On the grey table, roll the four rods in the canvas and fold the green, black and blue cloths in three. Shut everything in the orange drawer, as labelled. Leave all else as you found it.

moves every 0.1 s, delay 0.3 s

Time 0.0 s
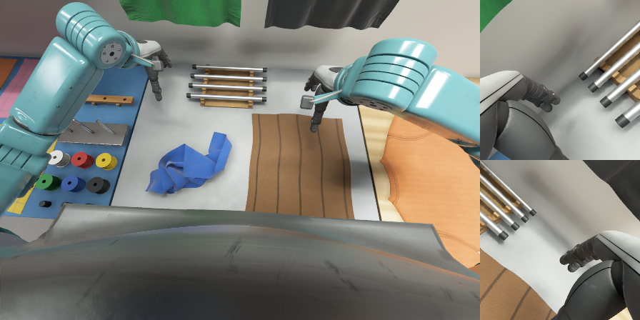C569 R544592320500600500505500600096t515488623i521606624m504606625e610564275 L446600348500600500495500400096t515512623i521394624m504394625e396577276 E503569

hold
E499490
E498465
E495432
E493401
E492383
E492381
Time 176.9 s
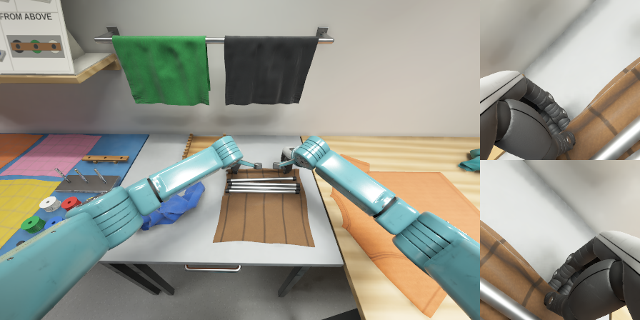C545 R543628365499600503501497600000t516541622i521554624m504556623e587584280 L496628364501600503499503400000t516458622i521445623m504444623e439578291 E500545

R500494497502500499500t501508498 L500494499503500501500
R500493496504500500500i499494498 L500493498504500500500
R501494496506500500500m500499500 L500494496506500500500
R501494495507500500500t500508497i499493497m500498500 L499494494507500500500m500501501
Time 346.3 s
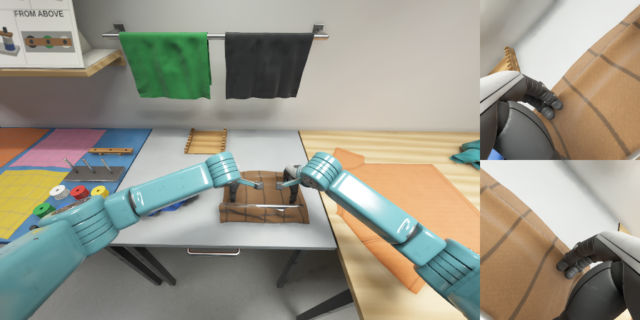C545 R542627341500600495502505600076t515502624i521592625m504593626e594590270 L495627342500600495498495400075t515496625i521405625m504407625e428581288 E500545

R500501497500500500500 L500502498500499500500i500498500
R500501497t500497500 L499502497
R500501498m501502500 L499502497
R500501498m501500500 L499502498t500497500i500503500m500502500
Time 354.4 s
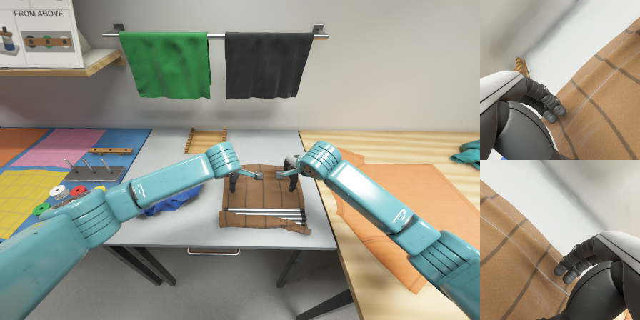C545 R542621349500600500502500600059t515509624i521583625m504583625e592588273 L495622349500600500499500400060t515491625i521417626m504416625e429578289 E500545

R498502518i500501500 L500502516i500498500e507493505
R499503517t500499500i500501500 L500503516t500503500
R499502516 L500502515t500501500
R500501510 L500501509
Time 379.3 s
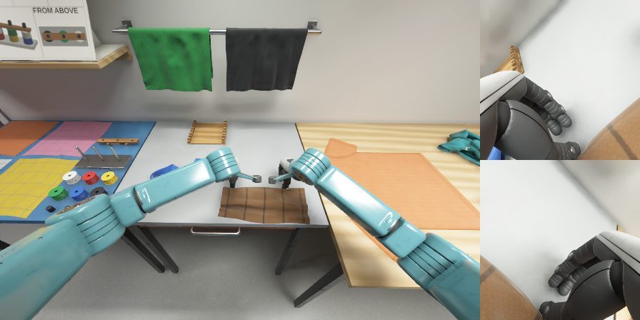C545 R538627349500600501501499600019t515530624i521564625m504564625e589591272 L494627350500600500499500400020t515471624i521436626m504435625e430581288 E500545

R499488500 L500488500
R500487501 L500487502t500500499
R500487502 L500486502t500499499
R500488500 L500487500
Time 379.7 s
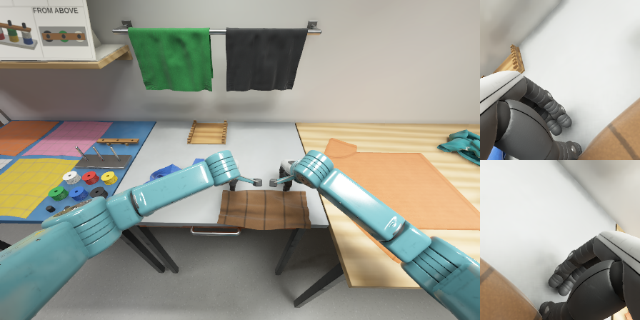C545 R538626347500600501501499600019t515529624i521564625m504564625e590591271 L494626347500600500499500400021t516471625i521436626m504435625e429581287 E500545

R499492491 L500493491
R500497481 L500498481
R500500476 L500500476501500500500e491504495
R500501475 L500501475
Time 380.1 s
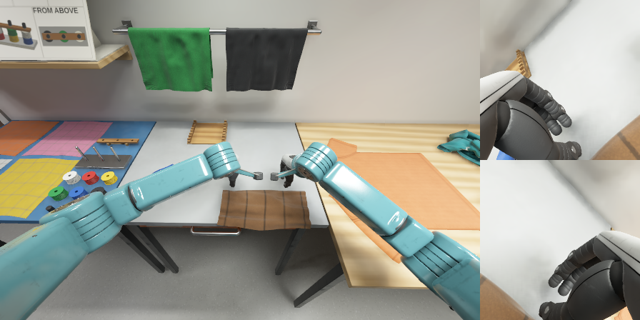C545 R538620347500600500501500600020t515529624i521564625m504564625e590589273 L494620347500600500499500400020t516471624i521436626m504435625e429579289 E500545

R500501476501500500500 L500501476
R500501476 L500501476
R500501476e509502490 L500500476
R500501477 L500500477500500500500
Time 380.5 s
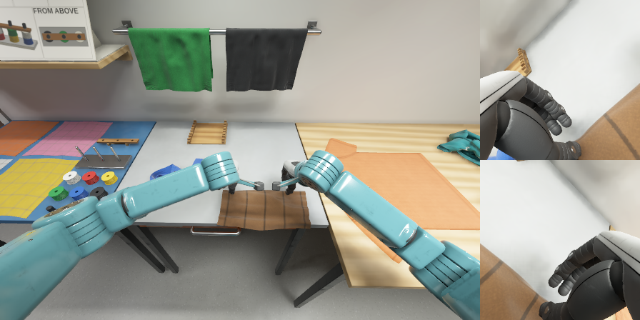C545 R538620338500600501501499600020t515529624i521564625m504564625e593591268 L494620338500600501499501400020t516470624i521436626m504435625e425581287 E500545

R500500486 L500500486
R500500495 L500500495
hold
hold
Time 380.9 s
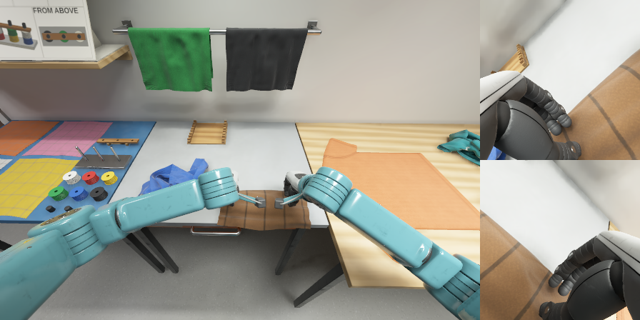C545 R538620327500600502501498600020t515529624i521564625m504564625e597593263 L494620328500600501499501400020t516470624i521436626m504435625e423584284 E500545

R499502496 L500502496
R499504492 L500504492501501501500
R499505494 L500506494
R500506498 L500506498
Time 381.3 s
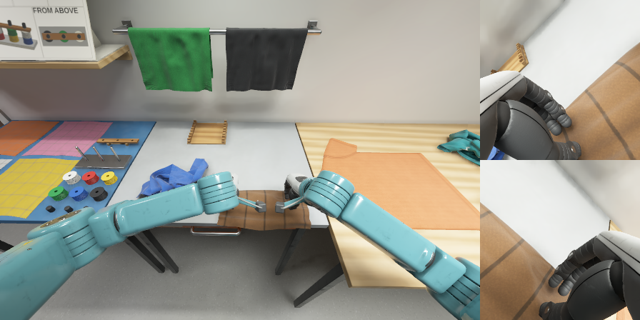C545 R538620326500600502501498600020t515529624i521564625m504564625e597593262 L494620326500600501499501400020t516470624i521436626m504435625e423585283 E500545

R500506500 L500506500
R500505501 L500506501
R500503503 L500504503
R500502505 L500502505
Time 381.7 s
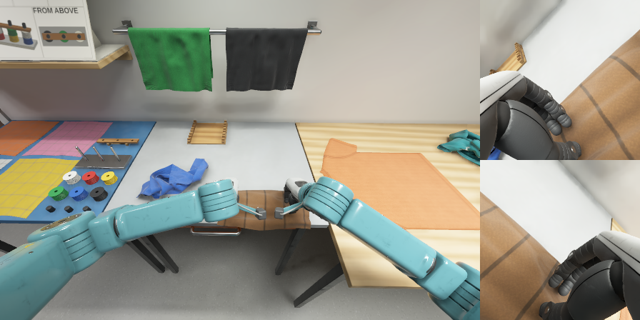C545 R538622324500600501501499600020t515529624i521564625m504564625e598594261 L494622324499600502499502400020t516470624i521436626m504435625e423586282 E500545

R500501507 L500500507
R500500508 L500500508
R500500508 L500500508
R500500508 L500500508i500499500e500495504
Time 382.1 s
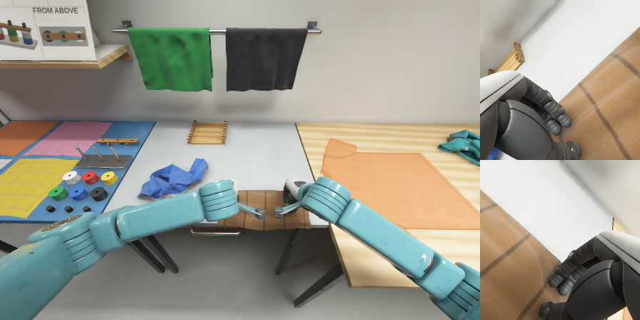C545 R538624325500600501501499600020t515529624i521564625m504564625e597594261 L494624326499600502499502400020t516470624i521436626m504435625e423586282 E500545

R500500508 L500500508
R500500508 L500500508
R500500508 L501500508i500499500
R500500508 L500500508
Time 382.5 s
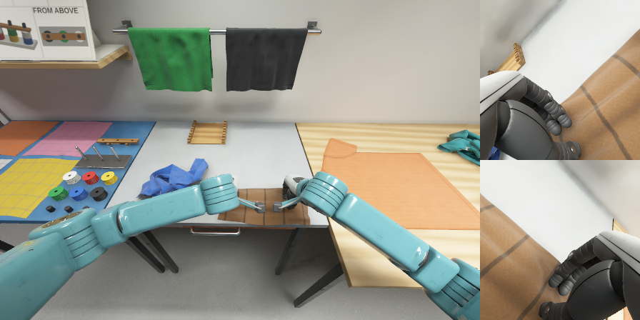C545 R538624329500600501501499600020t515529624i521564625m504564625e596594262 L494624329499600502499502400020t516470624i521436625m504435625e423585283 E500545

R500500508 L500500508
R500500508 L500500508
R500500508 L500500508
R500500508 L500500508
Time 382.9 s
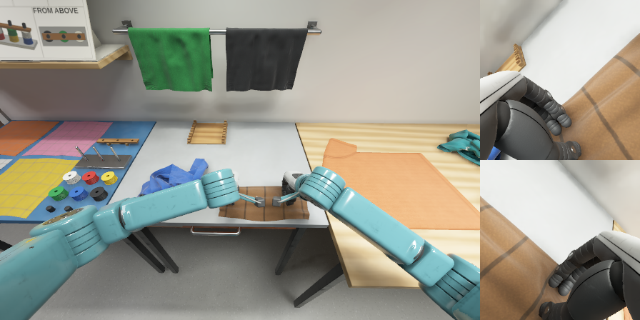C545 R538624332500600501501499600020t515529624i521564625m504564625e595593264 L494624333499600502499502400020t516470624i521436625m504435625e424584284 E500545

R500500508 L500500508
R500501508 L500501508
R500501508t501501500 L500501508
R500500508 L500500508
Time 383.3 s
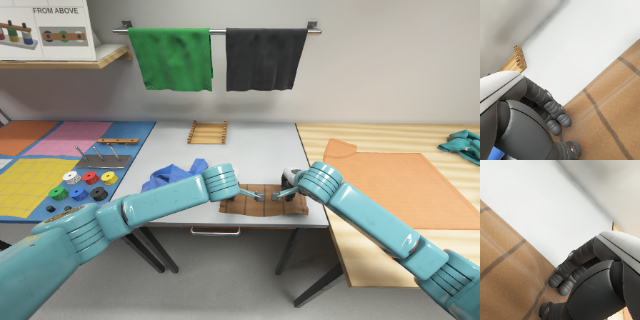C545 R538623336500600501501499600020t515529624i521564625m504564625e594593266 L494623336499600502499502400020t516470624i521436625m504435625e425583285 E500545

R500500508 L500500508t499500500
R501500508 L500500508
R500500508 L500501508
R500501508 L500501508
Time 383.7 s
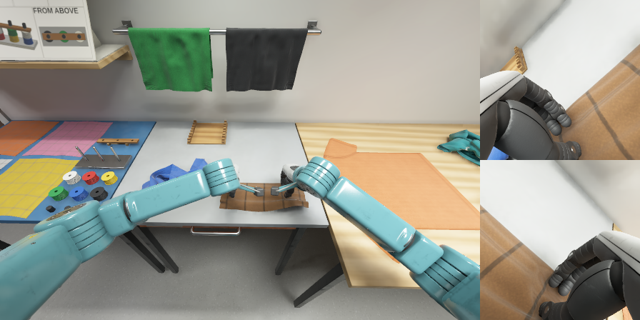C545 R538623339500600501501499600019t515529624i521564625m504564625e593592268 L494623340499600502499502400020t516470624i521436625m504435625e426583286 E500545

R500501508 L500500509
R500501508 L500500508
R500500508t499500500 L500501508
R500500508 L500501508
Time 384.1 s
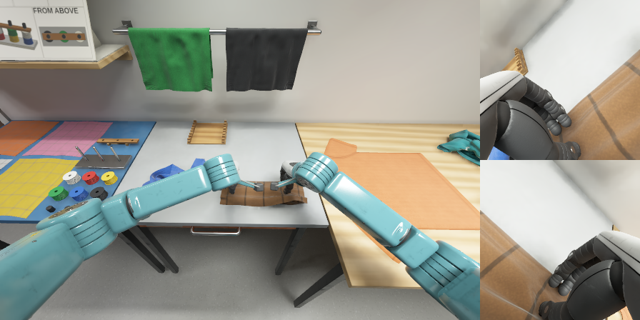C545 R538623343500600501501499600019t516530624i521564625m504564625e592592269 L494623343499600502499502400020t515470624i521436625m504435625e427582287 E500545

R500500508t499499501 L500501508
R500500508 L500501508
R500500508 L500501508
R500501508 L500500508
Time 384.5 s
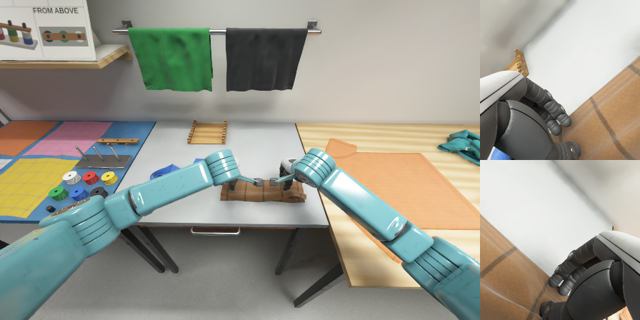C545 R538624346500600501501499600019t515530624i521564625m504564625e590591271 L494623347499600502499502400020t515470624i521435625m504435625e428581288 E500545

R500501508 L500500508t500501501
R501505507 L500500508
R501500509t501500499 L500500508
R500500508 L500500508t501499500e502495504
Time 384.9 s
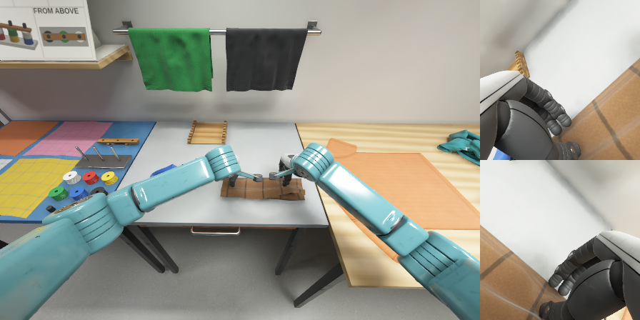C545 R538623350500600501501499600020t514529625i521564625m504564625e589590273 L494623350499600502499502400020t515470624i521435625m504435625e430580289 E500545

R500501508e499496505 L500500509
R500501508 L500501509t501499499
R501500508t501500500 L500501508
R500501508 L500501508t500499499
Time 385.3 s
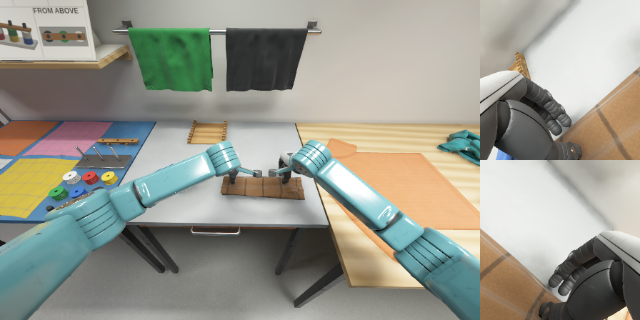C545 R538623353500600501501499600020t515529624i521564625m504564625e587589275 L494623354499600502499502400021t515472625i521435625m504435625e431579290 E500545

R500500509 L500501508
R500500508 L500501507
L501500505
hold
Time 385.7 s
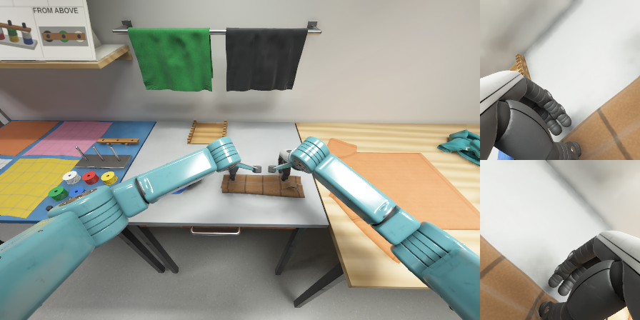C545 R538623356500600501501499600020t515529624i521564625m504564625e586588277 L494623357499600502499502400020t515470624i521435625m504435625e433577291 E500545

hold
Rt500500501
hold
hold
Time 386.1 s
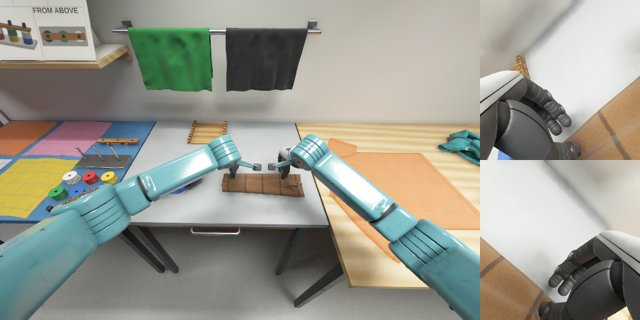C545 R538623358500600501501499600020t516529624i521564625m504564625e585587278 L495623359499600502499502400020t515470624i521435625m504435625e434577291 E500545

Rt499501500
R500501501
hold
hold
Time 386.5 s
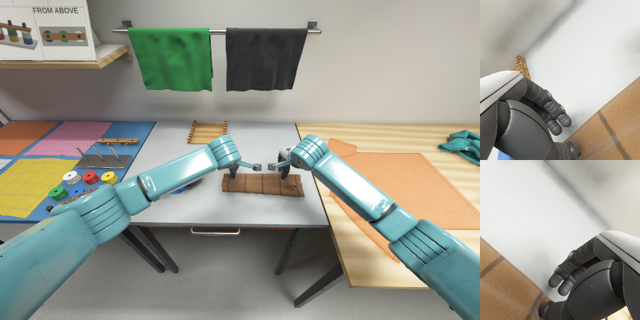C545 R538623358500600501501499600020t515529625i521564625m504564625e585587278 L495623359499600502499502400020t515470624i521435625m504435625e434577291 E500545

hold
R500499503 L499497504498500499500
R500496507499500500500 L499494508497500499500
R500497512t500500499 L500496512
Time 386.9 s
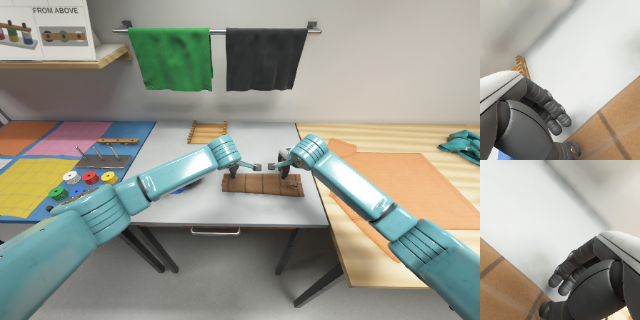C545 R538623358500600501501499600019t515530625i521564625m504564625e585587278 L495623359499600502499502400020t515470624i521435625m504435625e434577291 E500545

R500499515 L500500514
R500501516 L500501516
R500502515t500499500 L500502515
R500505510 L501504510
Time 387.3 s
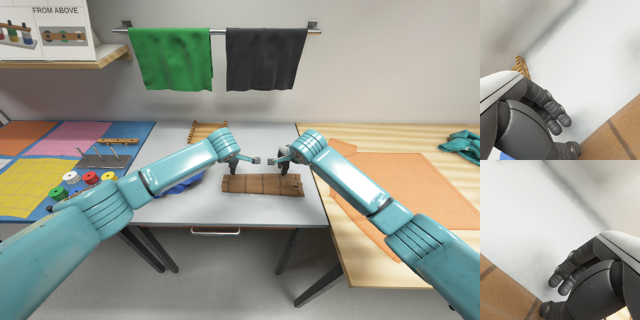C545 R538622362500600500501500600019t515530624i521564625m504564625e584586280 L494622362500600499499499400020t515470624i521435625m504435625e435575292 E500545

R500507505 L500507505
R500508502 L500509501
R501509500 L500509500
R500507498 L500507498
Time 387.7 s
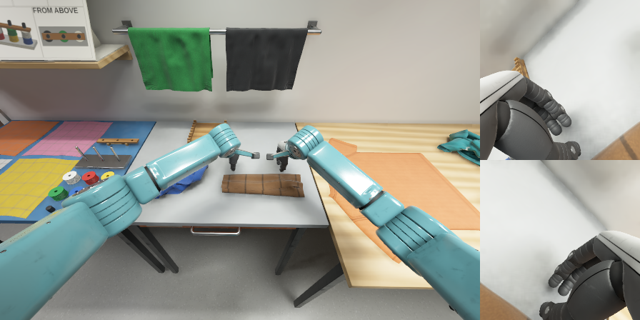C545 R538624367500600500501500600019t515529624i521564625m504564625e580584283 L495623368500600499499499400020t515470624i521435625m504435625e440573293 E500545

R500505495 L500505495
R500503492 L499503492
R500501490 L500501489
R500500489 L500500489
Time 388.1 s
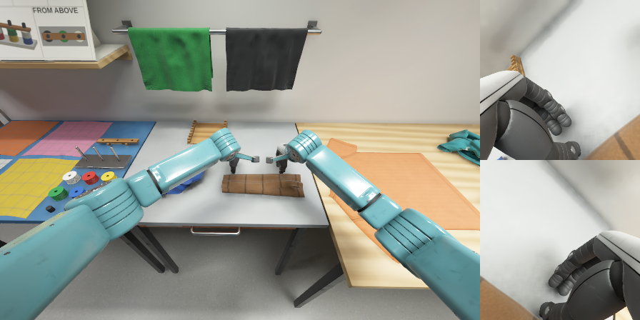C545 R538627367500600500501500600020t515529624i521564625m504564625e580585282 L494627367500600500498500400020t515470624i521435625m504435625e440574293 E500545

R500500488 L500500489
R500500488 L500500488t500501501
R500500489 L500500488e492501499
R500501488 L500500489
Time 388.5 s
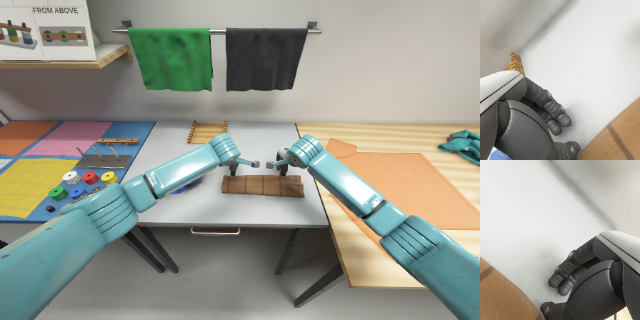C545 R538628362500600501501499600019t515529624i521564625m504564625e582587279 L494627363500600500499500400020t515470624i521435625m504435625e437576291 E500545

R500501488 L500500489
R500500489t501500501 L500501488
R500500489 L499500489
R500500489 L499500489
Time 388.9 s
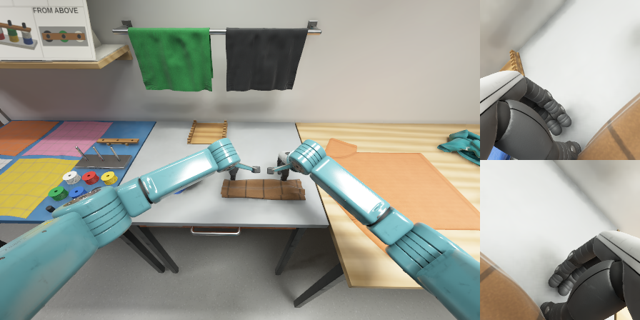C545 R538628357500600501501499600019t515529624i521564625m504564625e584589277 L494627358500600500499500400020t515471625i521435625m504435625e434578290 E500545

R500501488e507501496 L500500489
R500501488t500499500 L500500488
R500501489t500498500 L500500488
R500499490 L500499490t499501500
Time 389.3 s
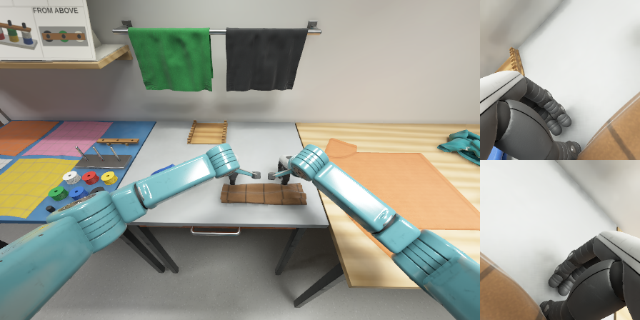C545 R538627352500600501501499600019t516530625i521564625m504564625e587590274 L494627353500600500499500400020t515471625i521435625m504435625e431579289 E500545

R500497491t499497500 L500498492
R500492495 L500492496
R500487500 L500487500
R500484503 L500484502
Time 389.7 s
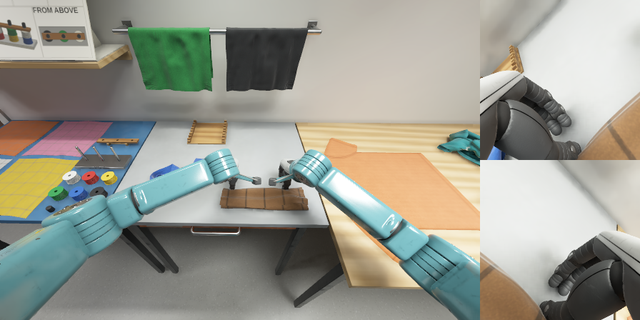C545 R538627348500600501501499600019t516530624i521564625m504564625e589591272 L494627348500600500499500400020t515471625i521435625m504435625e429581288 E500545

R499485502t500501500 L500485502
R499490501 L500490501t501499500
hold
hold
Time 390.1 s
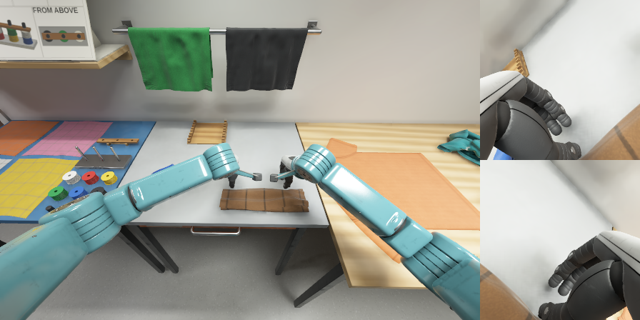C545 R538622347500600501501499600021t515528624i521564625m504564625e590590272 L494621348500600500499500400021t515471625i521435625m504435625e429580288 E500545

hold
R500498493 L500498493
R500495485 L501496485501499500500
R501495481501500499500 L501496481502499500500e493501497
R501496481 L500497481e493501497
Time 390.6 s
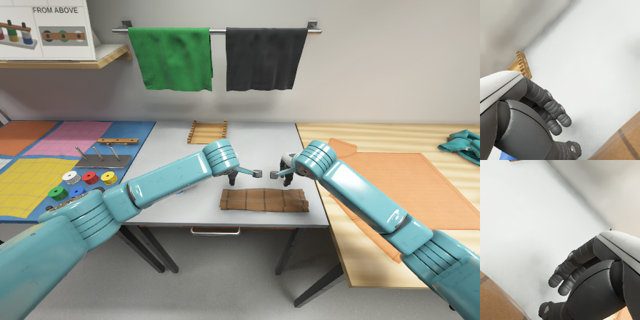C545 R538620348500600501501499600020t515529624i521564625m504564625e590589273 L494620348500600500499500400020t515470625i521435625m504435625e429579289 E500545

R500498480 L500498481
R499499480 L500500480500500501500
R500501480 L500501479
R500501479 L500501479
